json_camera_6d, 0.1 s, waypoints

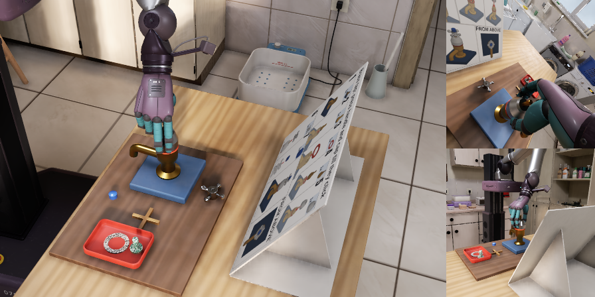R -120 -22 1224, -2 74 68, 0 68 -74, 43, tips 15 18 124, 24 76 125, 6 76 125, -10 42 56, -22 42 51. Camera 946, 2 -73 -68
{"arm": {"position": [-0.120, -0.022, 1.224], "rotation": [1.000, 0.019, 0.013, -0.003, 0.676, -0.737], "gripper": 0.043, "thumb": [0.015, 0.018, 0.124], "index": [0.024, 0.076, 0.125], "middle": [0.006, 0.076, 0.125], "ring": [-0.010, 0.042, 0.056], "little": [-0.022, 0.042, 0.051]}}

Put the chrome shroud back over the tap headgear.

{"arm": {"position": [-0.120, -0.021, 1.225], "rotation": [1.000, 0.018, 0.012, -0.003, 0.676, -0.737], "gripper": 0.029, "thumb": [0.016, 0.034, 0.121], "index": [0.023, 0.067, 0.124], "middle": [0.006, 0.068, 0.123], "ring": [-0.011, 0.042, 0.056], "little": [-0.022, 0.042, 0.051]}}
